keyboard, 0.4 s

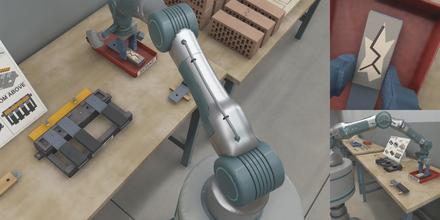R -96 1066 982, 0 100 -1, -62 -1 -79, 40. Base. Camera 1093, 5 83 56, 100 -6 0

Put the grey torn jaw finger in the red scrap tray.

> f8 s1 x39
